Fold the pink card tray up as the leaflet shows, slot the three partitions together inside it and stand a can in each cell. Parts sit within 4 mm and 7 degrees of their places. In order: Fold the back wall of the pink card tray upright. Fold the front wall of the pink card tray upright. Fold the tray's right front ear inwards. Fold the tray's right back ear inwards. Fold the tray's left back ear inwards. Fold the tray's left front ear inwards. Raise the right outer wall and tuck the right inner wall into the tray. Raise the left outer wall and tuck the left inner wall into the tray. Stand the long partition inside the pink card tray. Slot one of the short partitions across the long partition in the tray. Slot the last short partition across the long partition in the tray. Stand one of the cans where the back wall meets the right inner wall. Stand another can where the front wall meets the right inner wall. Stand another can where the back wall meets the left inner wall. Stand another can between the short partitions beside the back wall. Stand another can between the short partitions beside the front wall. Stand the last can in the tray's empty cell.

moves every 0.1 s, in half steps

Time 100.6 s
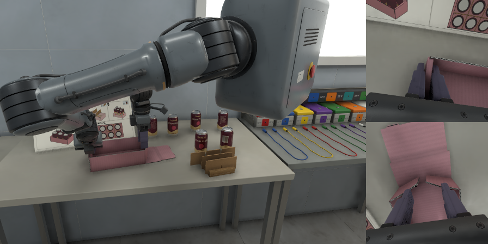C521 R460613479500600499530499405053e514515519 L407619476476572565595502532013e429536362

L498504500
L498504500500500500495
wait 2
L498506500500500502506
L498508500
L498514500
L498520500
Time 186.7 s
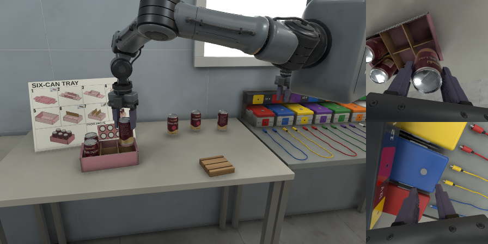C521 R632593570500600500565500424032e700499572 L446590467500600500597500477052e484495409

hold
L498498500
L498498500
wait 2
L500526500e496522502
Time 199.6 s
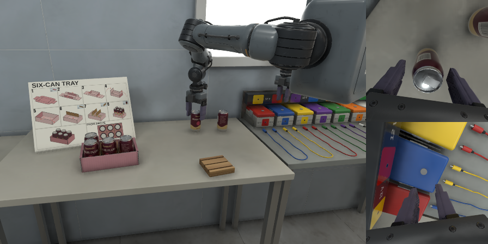C521 R632593570500600500565500424032e700499572 L516609547500600500573500431071e509509480

hold
hold
hold
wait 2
L484482487500498500500
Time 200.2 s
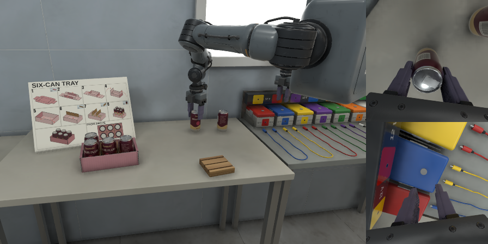C521 R632593570500600500565500424032e700499572 L516609547500600500573500431052e509509480

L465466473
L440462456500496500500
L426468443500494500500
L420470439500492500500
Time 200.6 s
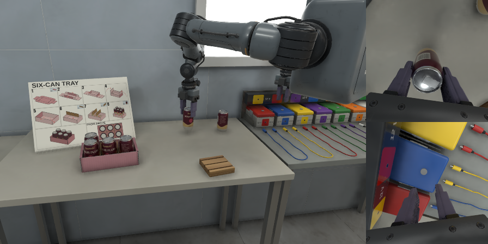C521 R632593570500600500565500424032e701499572 L504602538500600500575500434052e500504470

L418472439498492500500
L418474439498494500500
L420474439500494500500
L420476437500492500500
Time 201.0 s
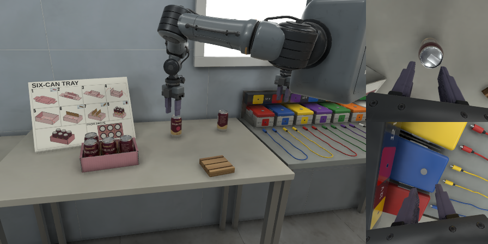C521 R632593570500600500565500424032e701499572 L486596525500600500578500438044e492500456

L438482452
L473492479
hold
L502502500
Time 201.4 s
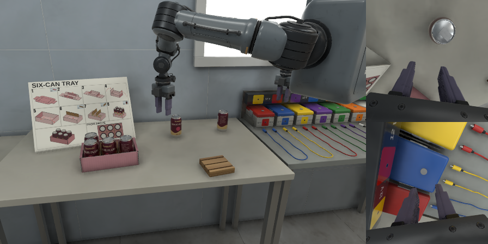C521 R632593570500600500565500424032e700499572 L478594518500600500580500439044e489498450

hold
L500500500500500500534
L514500513500492500500
L531502525500484500500
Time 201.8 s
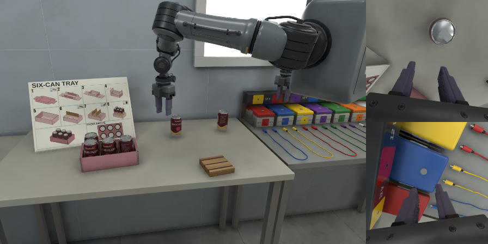C521 R632593570500600500565500424032e700499572 L479594519500600500581500442047e490499451

L543502534500478500500
L547502536500474500500
L543502534500474500500
L537504527500480500500
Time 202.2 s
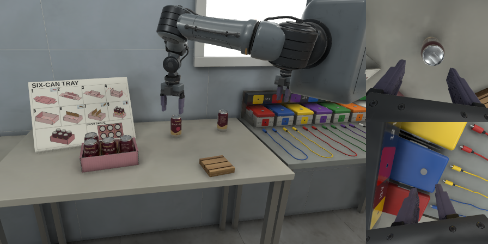C521 R632593570500600500565500424032e700499572 L489595526500600500590500457078e492501457

L521502517500488500500
L508500506
hold
hold
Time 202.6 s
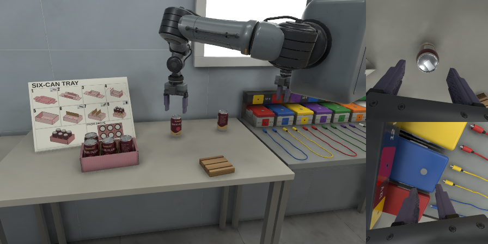C521 R632593570500600500565500424032e700499572 L492595529500600500593500462078e493501459

hold
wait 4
L502504500500512500500
L502508502500524500500
L502508502500530500500
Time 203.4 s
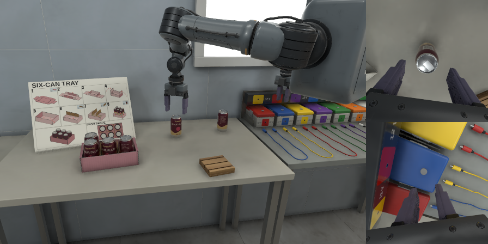C521 R632593570500600500565500424032e700499572 L492596529500600500589500454078e494501460

L500512502500530500500
L500528500500522500500
L500542500500512500500
L500546500
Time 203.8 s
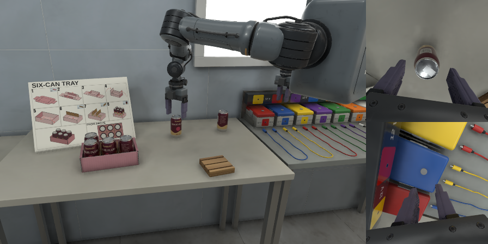C521 R632593570500600500565500424032e700499572 L492601529500600500580500440078e494504461

L500542500
L500532500
L500520500502500500466
L500510500
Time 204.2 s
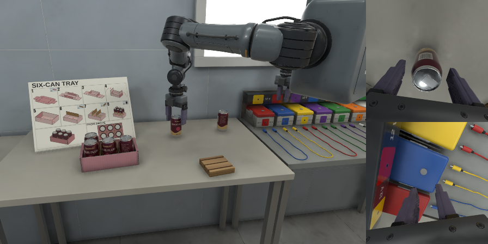C521 R632593570500600500565500424032e700499572 L492609529500600500580500439078e494508462

L500504500
hold
hold
L500500500
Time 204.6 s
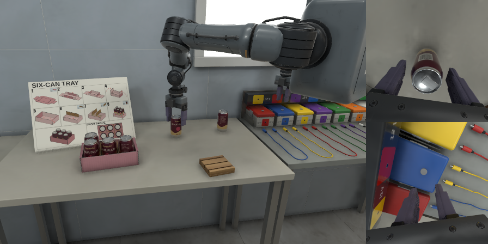C521 R632593570500600500565500424032e700499572 L492609529500600500580500440076e494508462

hold
hold
hold
L486482489
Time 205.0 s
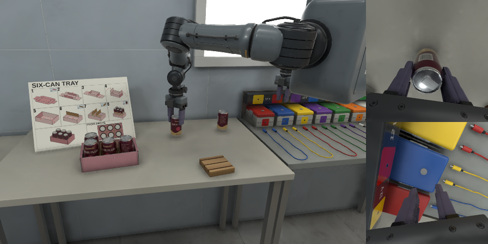C521 R632593570500600500565500424032e700499572 L492609529500600500580500440052e494508462

L469464477500498500500
L447456462500496500500
L434458450500496500500
L426462441500494500500
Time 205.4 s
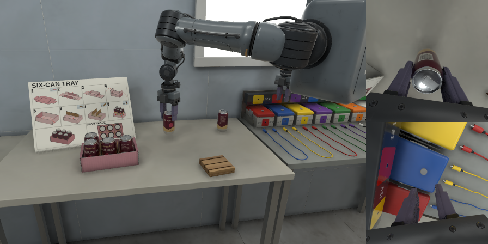C521 R632593570500600500565500424032e700499572 L482601521500600500581500441052e490503453

L426464441
L426464443498496500500
L426464443498494500500e490478458
L426464443500494502500e491478460
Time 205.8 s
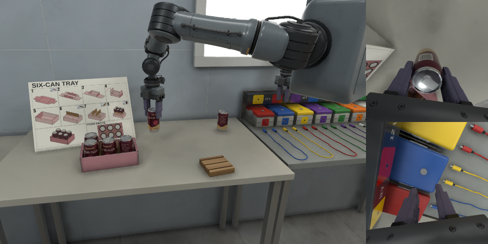C521 R632593570500600500565500424032e701499572 L465593508500600500583500445052e486499442

L426466441500494502500e493480464
L424468443500496500500
L424470443500496500500
L424472441500494500500
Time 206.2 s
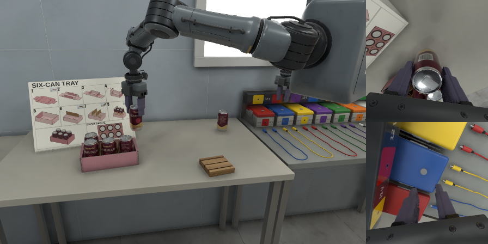C521 R632593570500600500565500424032e701499572 L449586495500600500585500448052e485495435

L426470443500494500500
L426472441
L428474445500496502500
L440480454500494502500
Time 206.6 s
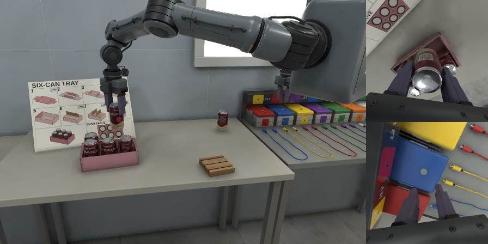C521 R632593570500600500565500424032e700499572 L432580482500600501587500451052e485495433

L455488466
L475494483
hold
hold
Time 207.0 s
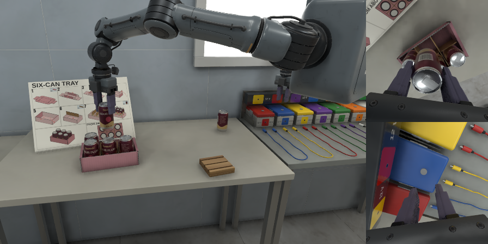C521 R632593570500600500565500424032e700499572 L426579478500600500588500452052e485495434

L500500500
hold
hold
L500528500
L500560500
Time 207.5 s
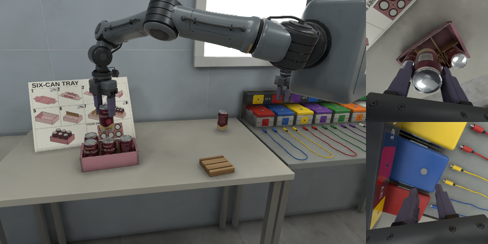C521 R632593570500600500565500424032e700499572 L426583478500600500588500452052e485496434

L502576498
L500576500
L500576500
L500574500
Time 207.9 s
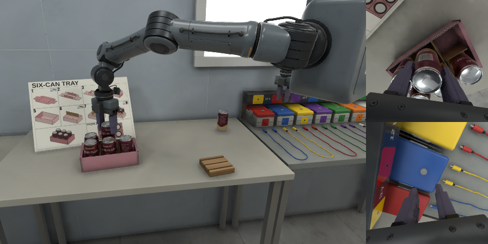C521 R632593570500600500565500424032e700499572 L426601478500600500588500452052e484506436

L500558500500500500500
L500542500500500500512
L498522502
L498508500
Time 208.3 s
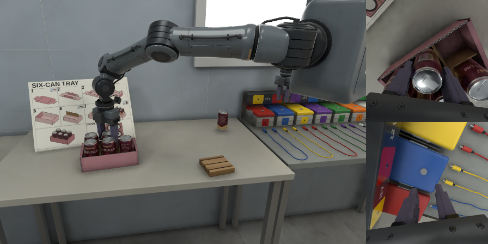C521 R632593570500600500565500424032e700499572 L426609478500600500588500452061e484512438

hold
hold
hold
hold
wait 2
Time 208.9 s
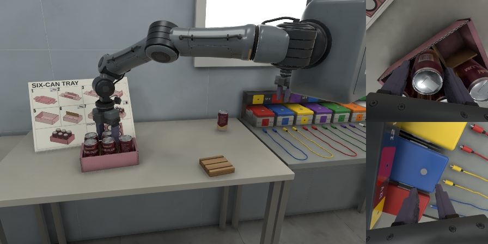C521 R632593570500600500565500424032e700499572 L426609478500600500588500452064e484512438

L502470500
L508444504500500500514
L527440517500502500500
L557454532
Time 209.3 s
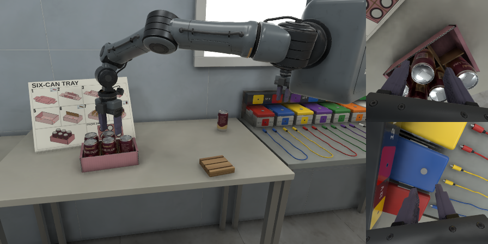C521 R632593570500600500565500424032e700499572 L429600479500600500588500452064e484505434

L578476545500504500500
L588492551500506500500
L592498553500506498500
L594498553500506498500
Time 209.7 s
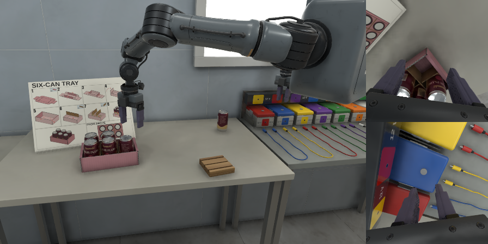C521 R632593570500600500565500424032e700499572 L450596491500600500586500448078e484501430

L594498551500506500500e503490514
L592500553500506500500e505490522
L592500553500506498500e507494532
L592498553500506498500
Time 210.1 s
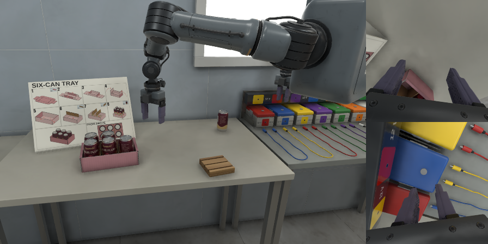C521 R632593570500600500565500424032e700499572 L468596502500600500583500445078e485499435

L592498553500506500500
L592500551500504500500
L594500553500504498500
L592498553500506498500
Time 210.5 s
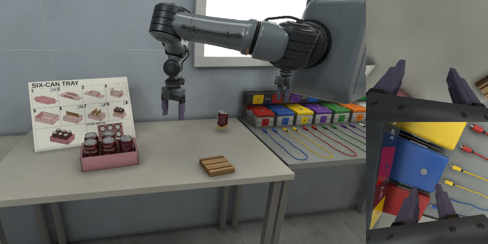C521 R632593570500600500565500424032e700499572 L492596515500600500581500441078e487500445

L592498553500506500500
L592498553500506500500
L594498553500506500500e534494565
L592498551500506500500
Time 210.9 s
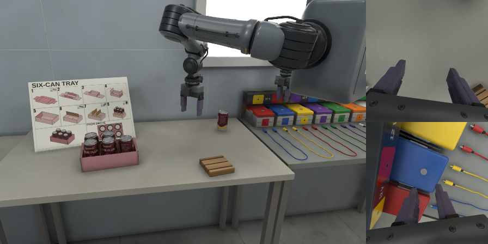C521 R632593570500600500565500424032e700499572 L510595526500600500578500438078e493499459

L592498551500506500500
L592500553500506498500e552486568
L592498555500506498500e558484568
L590498553500506500500e558500564
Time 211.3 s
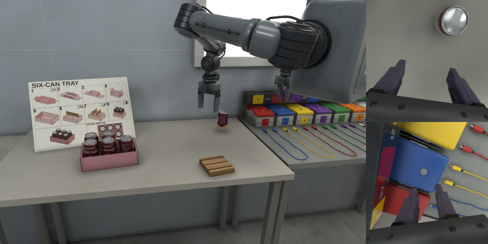C521 R632593570500600500565500424032e700499572 L533595539500600500575500434078e505497474

L584500547e556504556
L576500543500504500500e554502548
L565498538e549504540
L555498530502504500500
